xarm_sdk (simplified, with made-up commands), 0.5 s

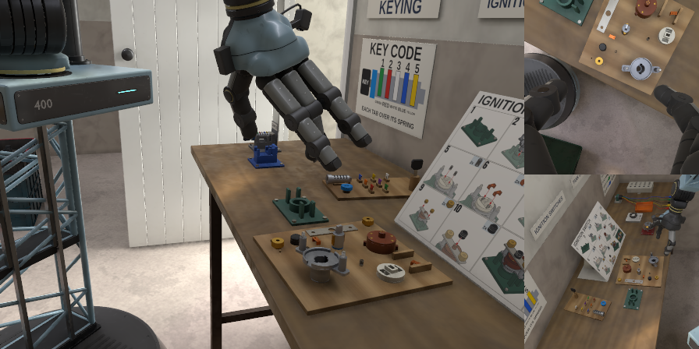R 621 -5 223, 9 33 -94, 94 -33 -2, 108, tips 0 -67 176, 30 125 157, 0 64 178, -30 125 157. Camera 887 -555 376, -44 83 -33, 88 48 3
arm.set_servo_cartesian([621.1, -5.5, 223.0, -178.6, -19.8, 70.0])
arm.set_gripper_position(602)
arm.move_thumb(0.0, -66.7, 175.7)
arm.move_index(30.3, 124.7, 157.0)
arm.move_middle(0.0, 64.4, 178.0)
arm.move_ring(-30.3, 124.7, 157.0)

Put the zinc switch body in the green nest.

arm.set_servo_cartesian([697.7, -6.2, 180.8, -179.4, -19.8, 70.4])
arm.set_gripper_position(604)
arm.move_thumb(0.0, -66.8, 175.7)
arm.move_index(30.3, 125.5, 156.7)
arm.move_middle(0.0, 64.1, 177.7)
arm.move_ring(-30.3, 125.5, 156.7)
